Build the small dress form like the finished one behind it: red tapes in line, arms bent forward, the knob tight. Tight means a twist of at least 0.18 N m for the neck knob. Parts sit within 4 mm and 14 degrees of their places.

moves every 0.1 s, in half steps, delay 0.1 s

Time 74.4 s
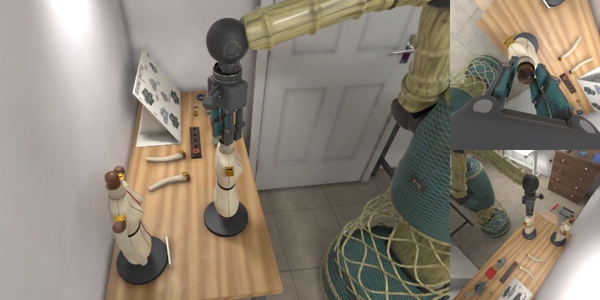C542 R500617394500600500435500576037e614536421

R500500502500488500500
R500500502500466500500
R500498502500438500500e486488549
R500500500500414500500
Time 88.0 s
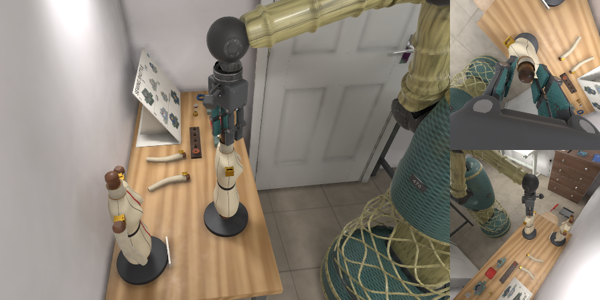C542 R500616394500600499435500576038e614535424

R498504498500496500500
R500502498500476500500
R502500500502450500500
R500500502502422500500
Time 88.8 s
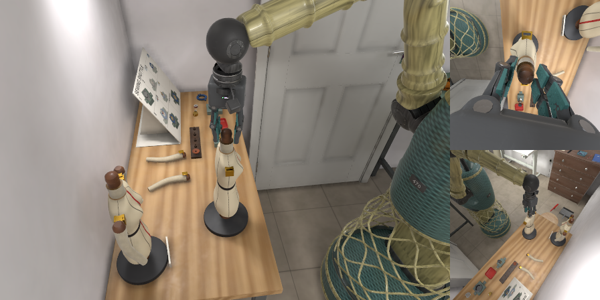C542 R500617395500600501400500503038e609533438

R500498498500392500500e464506580
R500500500500394498500
R500500502500394498500
R500500500500394498500
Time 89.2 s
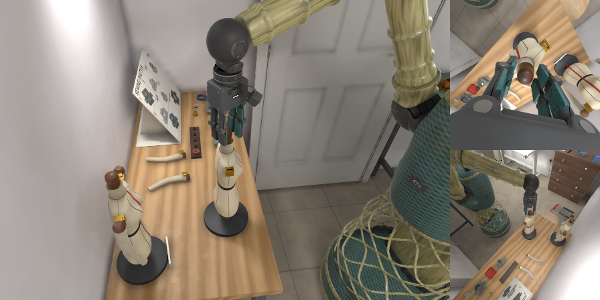C542 R500616394500600501429501430038e602535454

R500500498500394498500e461522569
R500500500500394498500
R498502502500394500500
R500500500500392500500e461532559
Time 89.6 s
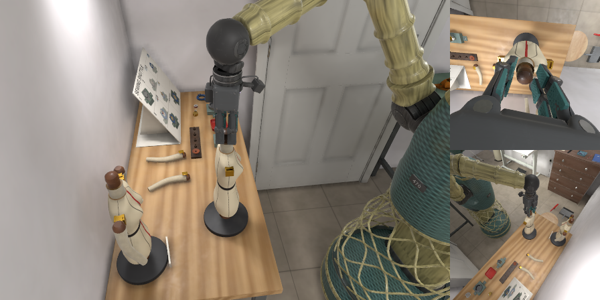C542 R500616395500600501500501400038e593539467

R502500498500392498500
R500502500500394498500
R500502500500394498500e462536545
R502500498500394498500
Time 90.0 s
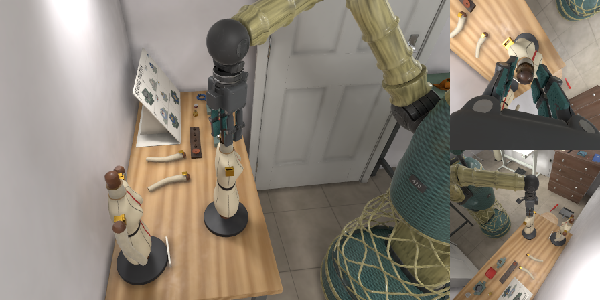C542 R500616394500600501579501438038e583548481

R500500500500394500500
R498500500500394500500e465540535
R500500498500394498500
R500502500500394498500
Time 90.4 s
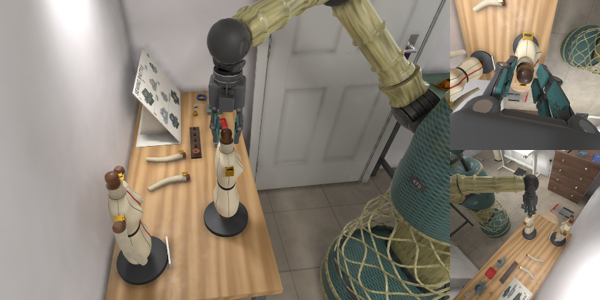C542 R500616394499600500600501503038e578554487

R500500498500392500500e470538528
R502500500500392500500
R500500500500396500500e472538520
R500500500500414500500
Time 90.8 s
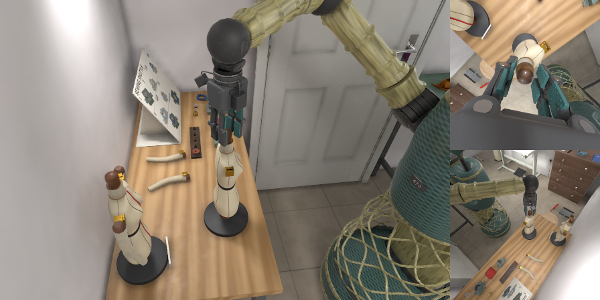C542 R500616395499600500560501580038e570564494

R500500498502436500500
R502500498502464500500
hold
hold
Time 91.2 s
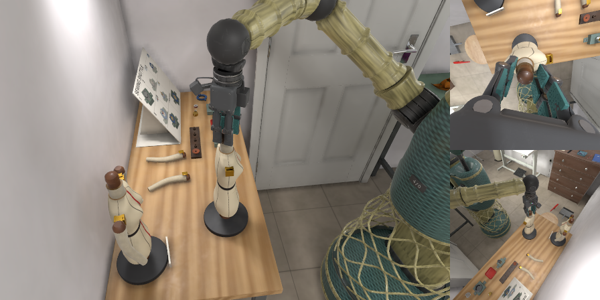C542 R500616394499600500533500594038e568566494

R500500500500500498476
hold
R500500498500500500500
hold
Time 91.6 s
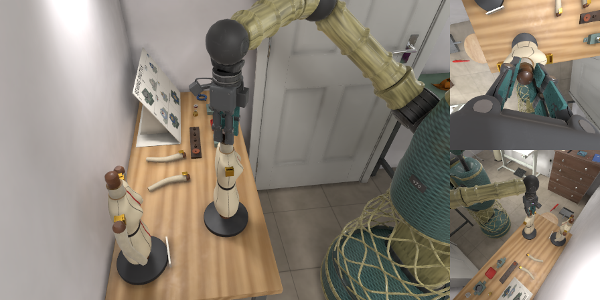C542 R500616394500600500533500594026e568567494

hold
hold
R500498500500524500500e502496500
R502498500500552500500
R502498500500580502500
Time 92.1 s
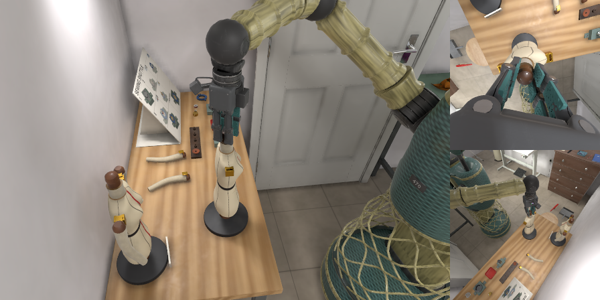C542 R500616394500600500545500590026e568566494

R502498498500598502500e525468484
R502498498500604502500
R500498498498606502500
R502498498500608502500e530462476
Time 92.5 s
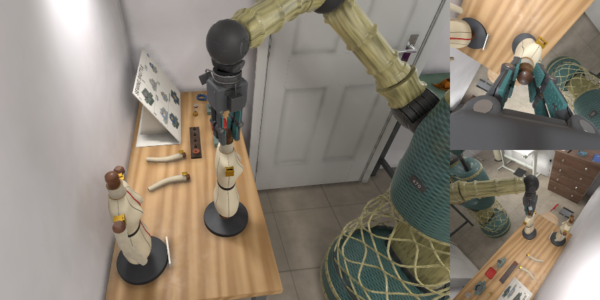C542 R500616395500600500592500538026e573560491

R502498498500608502500
R502496498500606502500
R502496498500606502500
R502496498500606502500e535462463
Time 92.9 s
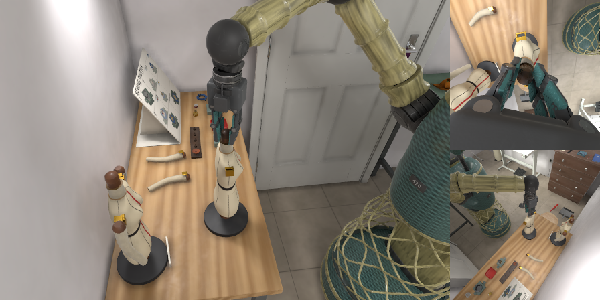C542 R500617394500600500587500451026e582549483

R502496498500608500500
R502496500500608500500
R502496498502606500500e538466451
R502494498502606500500
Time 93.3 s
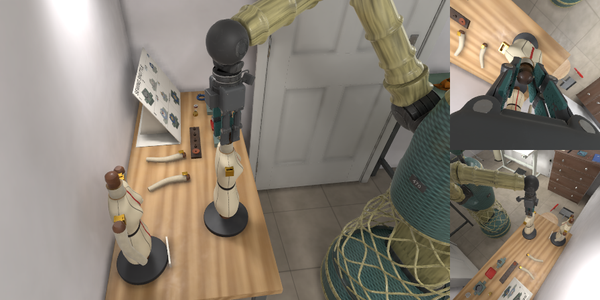C542 R500617394500600500535500407026e587544476

R502494498502608502500
R502494498502608502500e541472441
R502494498502606502500
R502494500500606500500
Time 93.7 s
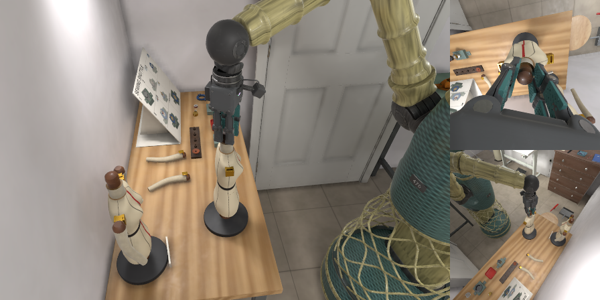C542 R500617394500600500457500410026e595537464

R504494498500606500500
R504494498502606502500e537486431
R504492498502606502500
R504492498500606500500
